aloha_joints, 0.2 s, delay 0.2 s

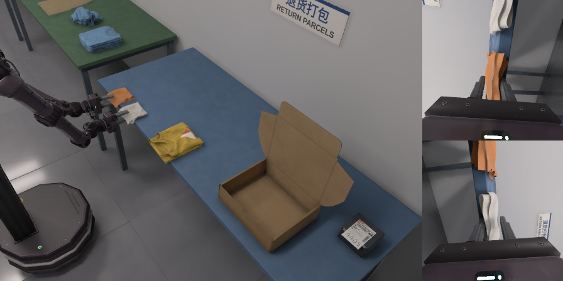R joints 27 -2 -114 16 63 -25 -5, 578 -78 805, 99 8 -6, 7 0 100, 33. L joints 8 -3 -32 42 33 30 -68, 578 88 805, 100 -6 -7, -7 0 -100, 33. Torso joints 849. Base. Camera 29 -1472 2042, 45 55 -70, 79 -61 4
[0.134, -0.057, -0.558, 0.740, 0.582, 0.521, -1.188, 0.30, 0.473, -0.031, -1.984, 0.288, 1.104, -0.430, -0.080, 0.30, 0.849, 0.000, 0.000, 0.000]

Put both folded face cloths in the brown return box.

[0.132, -0.056, -0.559, 0.745, 0.582, 0.517, -1.188, 0.25, 0.473, -0.033, -1.983, 0.286, 1.102, -0.429, -0.079, 0.25, 0.849, 0.000, 0.000, 0.000]
